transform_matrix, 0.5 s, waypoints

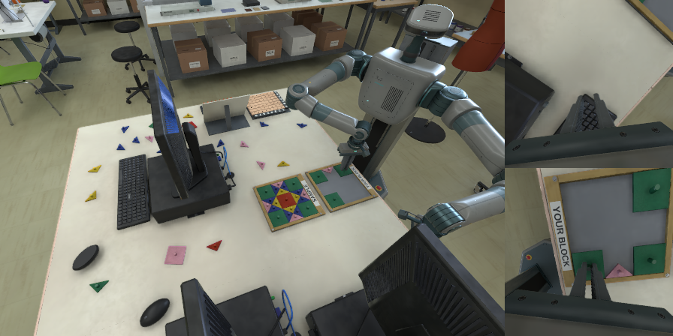R 420 70 29, -1 0 -100, 81 -58 -1, 11. L 661 478 89, 0 0 -100, -91 -41 0, 26. Base. Camera 1306 369 959, -42 -50 -76, -77 64 0
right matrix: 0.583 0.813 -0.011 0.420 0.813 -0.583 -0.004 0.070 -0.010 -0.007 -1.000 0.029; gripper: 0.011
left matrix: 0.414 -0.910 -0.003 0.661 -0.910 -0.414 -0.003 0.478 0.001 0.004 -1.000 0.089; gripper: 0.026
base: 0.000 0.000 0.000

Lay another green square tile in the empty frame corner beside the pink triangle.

right matrix: 0.582 0.813 -0.011 0.417 0.813 -0.583 -0.004 0.069 -0.009 -0.007 -1.000 0.026; gripper: 0.006
left matrix: 0.414 -0.910 -0.003 0.661 -0.910 -0.414 -0.002 0.478 0.000 0.004 -1.000 0.089
